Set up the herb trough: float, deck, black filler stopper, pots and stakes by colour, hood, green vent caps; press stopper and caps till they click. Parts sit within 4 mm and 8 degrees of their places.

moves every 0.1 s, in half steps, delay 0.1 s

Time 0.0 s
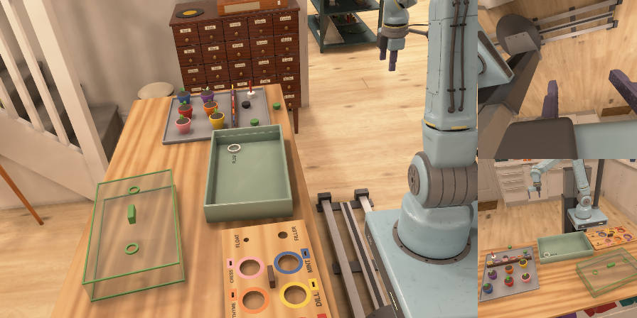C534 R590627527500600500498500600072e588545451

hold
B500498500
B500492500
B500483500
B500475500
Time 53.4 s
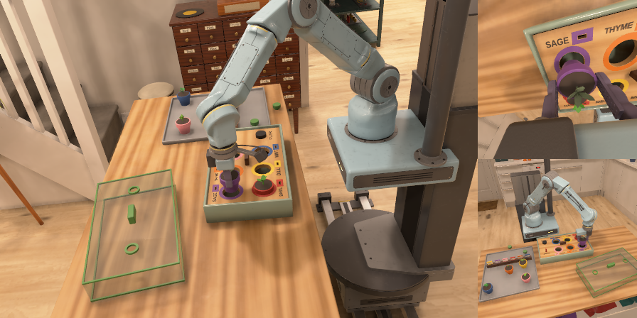C534 R472664461500600500502500600053e522571510

R496540501e482518497
R499536502e482518497
R500528500e489512497
R500520500
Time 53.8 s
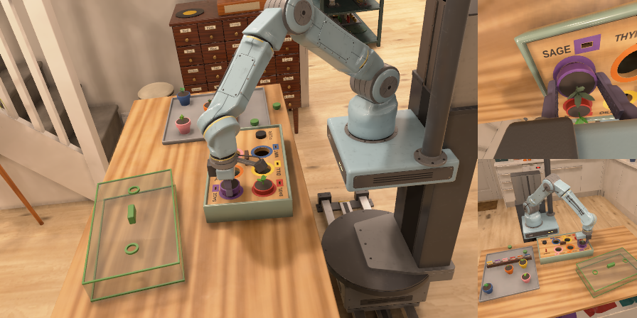C534 R471673462500600500502500600053e518575509

R500510500
hold
hold
R502500501502500501510
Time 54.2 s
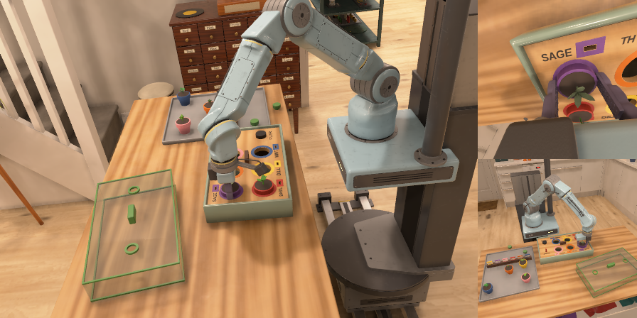C534 R471674462500600500502500600053e518576509

R500500500502500501509
hold
R500500500
hold
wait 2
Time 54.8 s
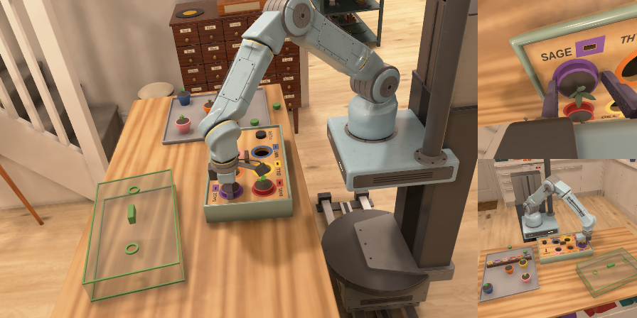C534 R471674462500600501502499600062e518576508

R501496498
R499486496
R499466498
R500446500
R499424510
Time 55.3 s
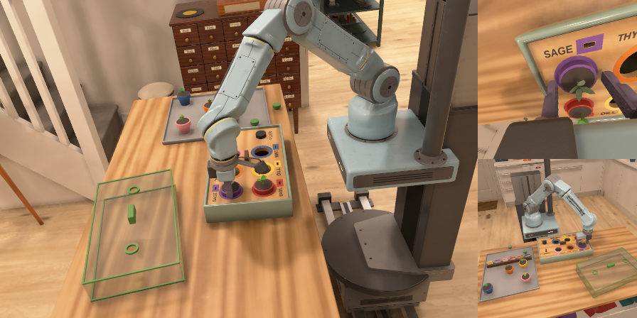C534 R471670461500600501502499600062e519574509

R496414522500500500506
R492434554
R489470584
R487496598
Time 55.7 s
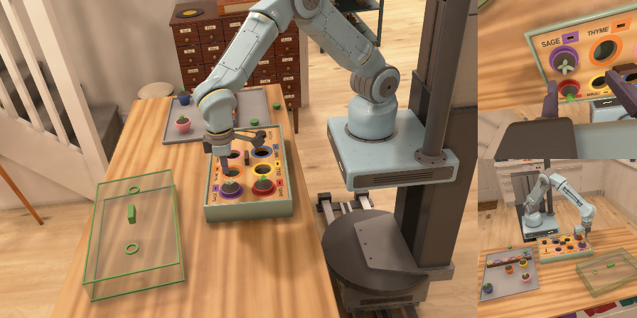C534 R470654470499600501502499600068e525565518

R486508600
R486514600
R486514602
R486512602
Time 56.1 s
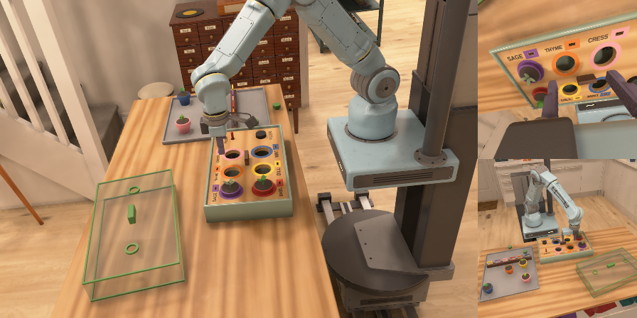C534 R467655489500600501502499600068e526562527

R486514600
R486514600
R486514600
R485514604500500500500
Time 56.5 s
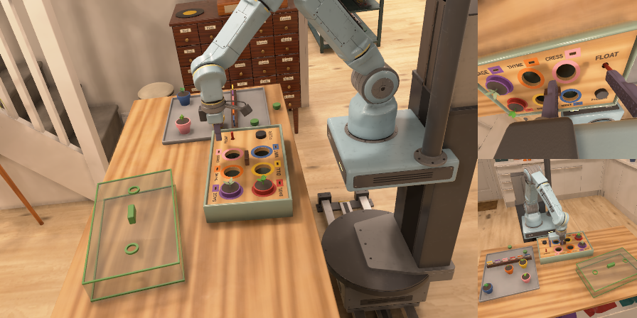C534 R464658514500600500502500600068e525560540

R488514603e493504556
R487512598
R486512602
R486514602
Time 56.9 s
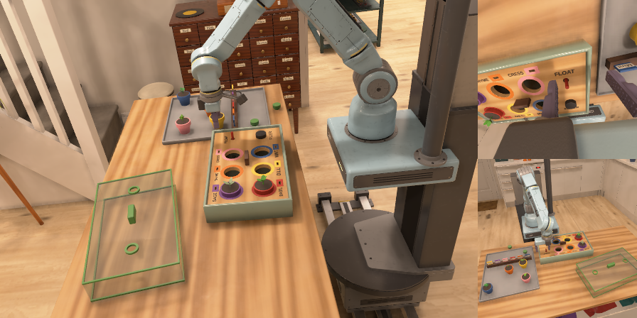C534 R461661537500600500502500600068e524562552

R486514600
R486514600
R488514595
R490516574
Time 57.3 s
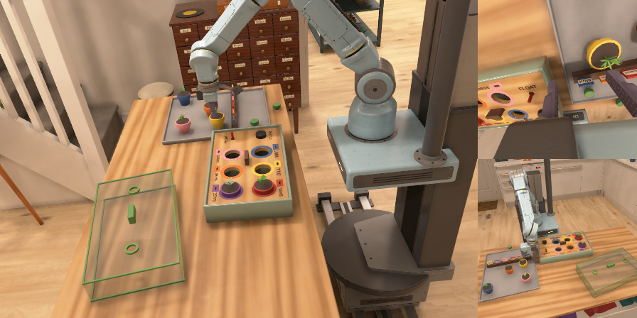C534 R458664557500600500502500600068e522564560

R494514546
R497508522
hold
hold
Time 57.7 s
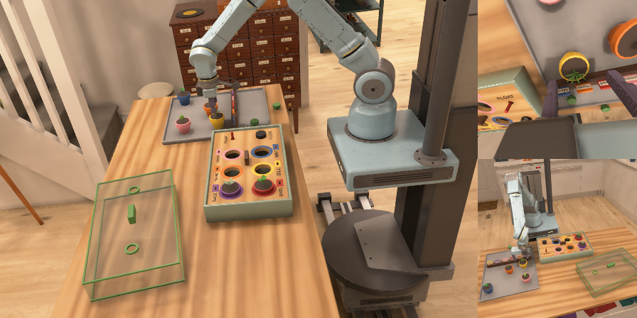C534 R457667568500600500502500600068e521566566

hold
hold
R502520499
R505540497
R504544499
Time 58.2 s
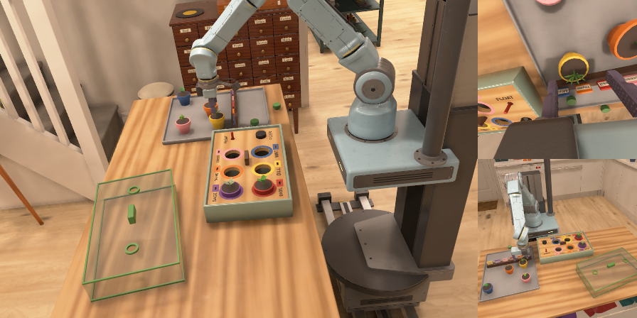C534 R457668568500600501502499600068e520567566

R504536501
R501528502
R501520504
R501512502
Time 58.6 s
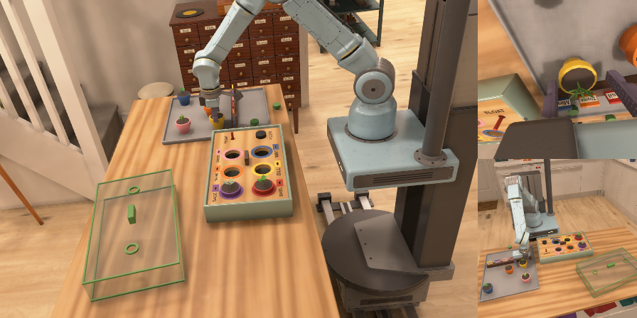C534 R457677568500600500502500600068e517570566

hold
hold
R500498500500500500483
hold
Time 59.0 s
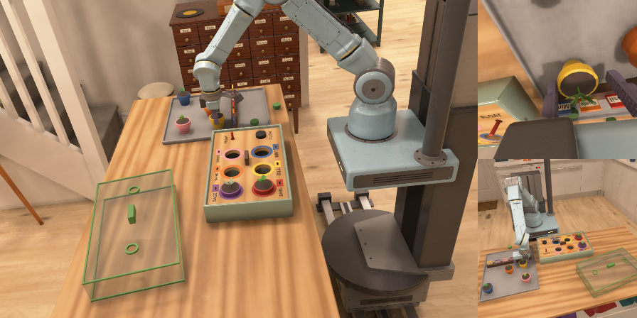C534 R458678569500600500502500600068e516571567

R500500500
hold
R500500500500500500496
hold
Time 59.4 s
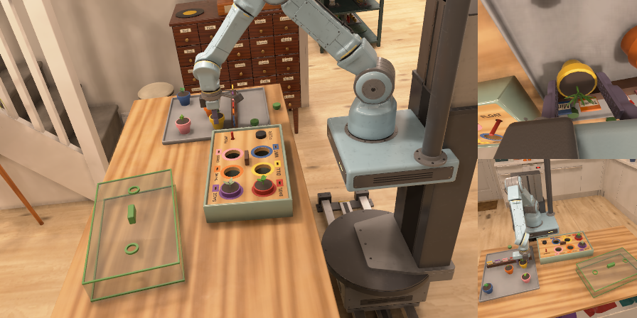C534 R458678569500600501502499600053e516571567

hold
hold
R500474500
R501446498
R506424487
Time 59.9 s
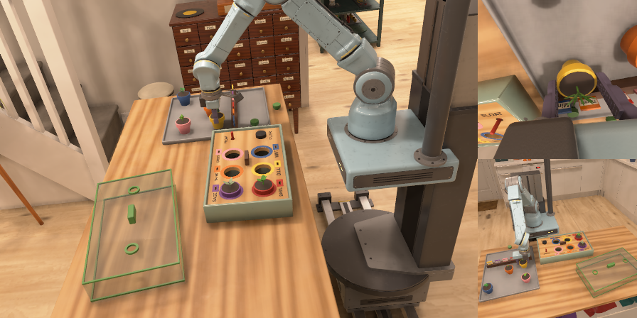C534 R457676569500600500502500600053e517570566

R511418470
R524438442
R535468419
R539484407
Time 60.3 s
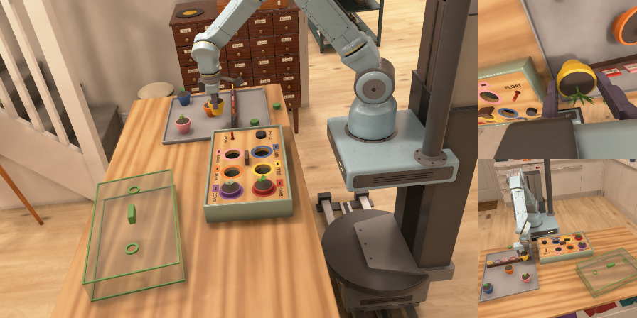C534 R461660562500600501502499600053e526561561

R539490405
R540492403
R542492404
R541490406
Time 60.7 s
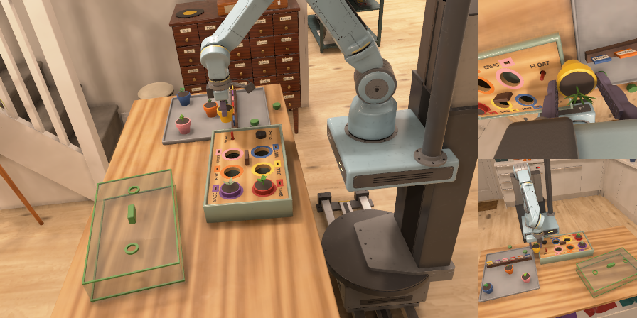C534 R470657538500600501502499600053e533555549

R539490407
R540490403
R542490404
R541492406e513494471
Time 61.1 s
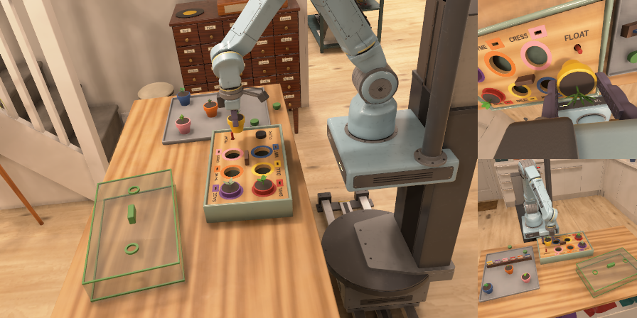C534 R480655517500600501502499600053e538553540

R539492407
R539492405
R542494404
R536514417
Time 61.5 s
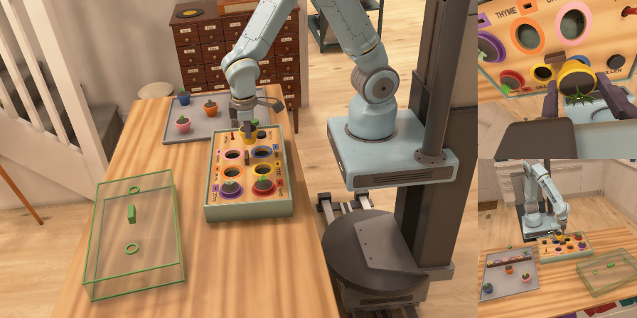C534 R487654499500600501502499600053e540552534

R530536430
R518548455
R507544483
R503526497498500499500
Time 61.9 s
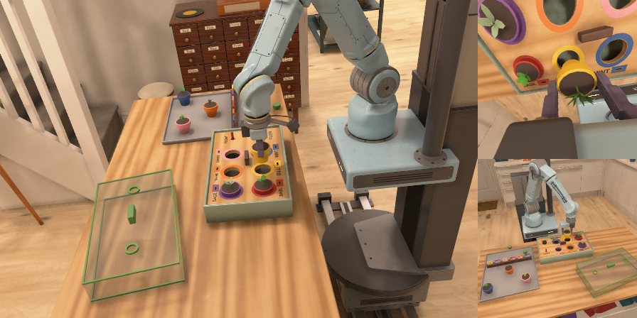C534 R494661484500600501502499600053e536556525

R501508498
hold
hold
hold
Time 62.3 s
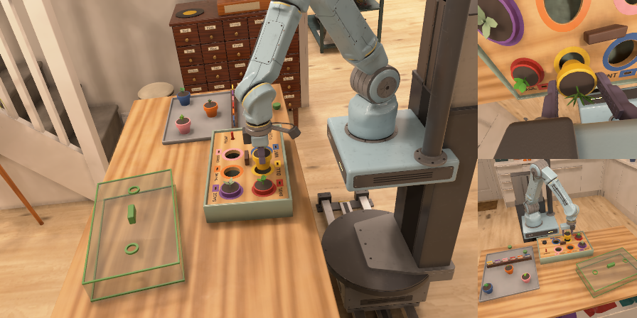C534 R494664483500600500502500600053e535556525

R498516501
R495532503
R498538501
R500536500
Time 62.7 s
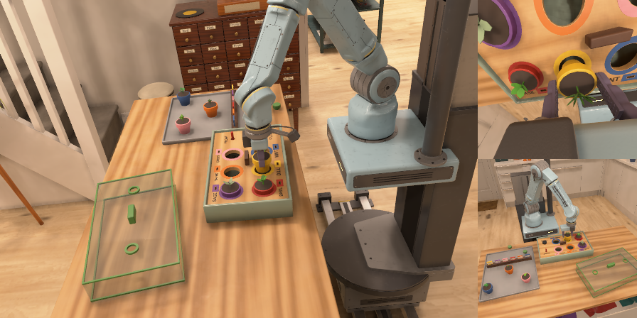C534 R493667483500600500502500600053e533558524

R500528500
R499520502
hold
hold
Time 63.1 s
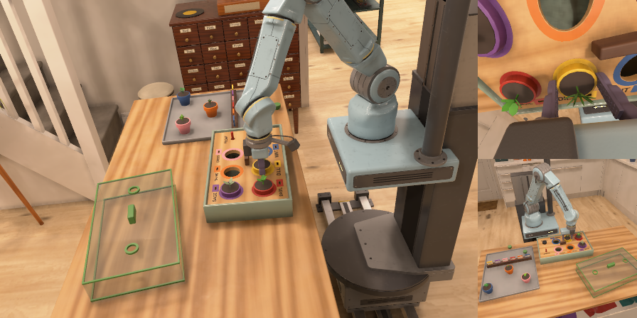C534 R493674484500600500502500600053e530561521

hold
R500500500500500500510
hold
hold
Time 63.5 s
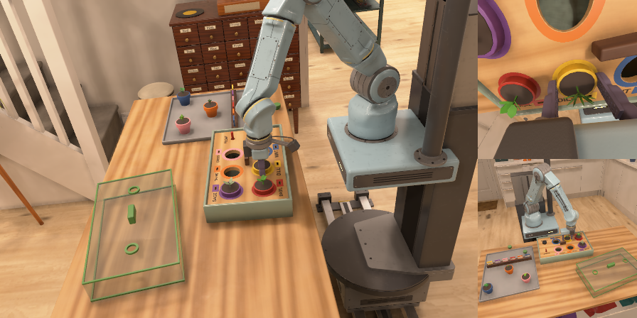C534 R493674484500600500502500600059e530561521

hold
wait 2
R501496498
R501488496
R501464496
